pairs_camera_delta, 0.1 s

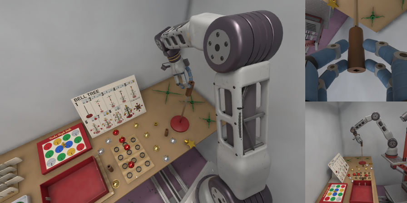R 176 -94 771, 47 68 55, 34 -72 60, 20, tips 18 -18 147, 18 18 146, -18 21 147, -18 -21 147. Base. Camera 939, 0 -63 -78

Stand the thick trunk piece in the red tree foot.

position x=-1 y=+6 z=+8 rotation rx=-0.1 ry=+0.5 rz=+0.2 grip=+1 thumb thumb_x=+0 thumb_y=+0 thumb_z=+0 index index_x=+0 index_y=+1 index_z=+0 middle middle_x=+0 middle_y=-16 middle_z=-6 ring ring_x=+0 ring_y=+16 ring_z=-6 | base forward=+0 left=+0 turn_left=+0.0
